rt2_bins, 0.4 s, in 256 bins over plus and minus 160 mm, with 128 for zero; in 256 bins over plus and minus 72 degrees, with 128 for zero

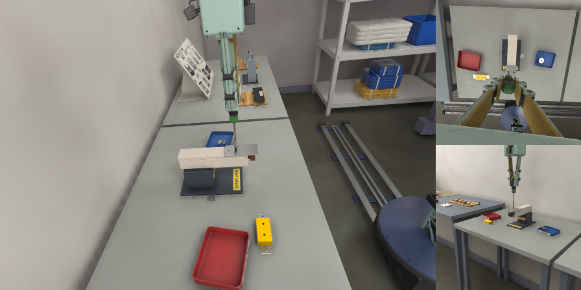R 906 142 306, 0 0 -100, -10 -99 -1, 30. Camera 882 706 570, 11 -80 -58, -99 -6 -11

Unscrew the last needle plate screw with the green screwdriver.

0 128 127 128 128 127 190 224
